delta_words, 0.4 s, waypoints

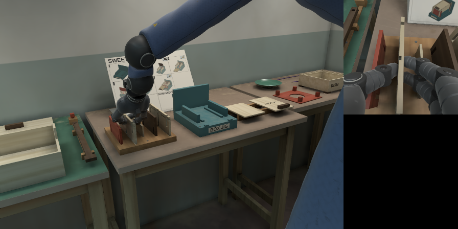R -178 380 961, -30 71 64, 90 -1 43, 2, tips 0 -13 176, 15 11 177, -15 11 178. Base. Camera 467, -1 35 94, 100 4 0

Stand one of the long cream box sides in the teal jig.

R up 38 near 1 close 1t500525487i500481491m500482491
